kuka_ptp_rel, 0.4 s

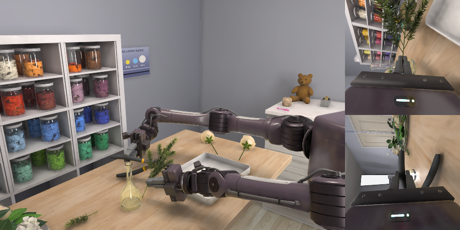R joints 79 70 -68 34 -74 67 103, 581 -547 97, 68 71 -17, -5 -19 -98, 17. L joints 95 -18 -111 67 -5 -29 -148, 550 -383 66, 61 -76 -23, -25 10 -96, 2. Torso joints 633. Camera 812 386 532, -39 -88 -28, -91 42 -2

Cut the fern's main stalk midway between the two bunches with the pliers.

R: PTP_REL {A1 2.22, A2 -0.30, A3 -6.73, A4 -0.53, A5 3.40, A6 2.68, A7 9.34}
R: GRIP(8.8)
L: PTP_REL {A1 0.04, A2 0.01, A3 0.07, A4 0.01, A5 -0.07, A6 0.02, A7 0.01}
L: GRIP(0.0)
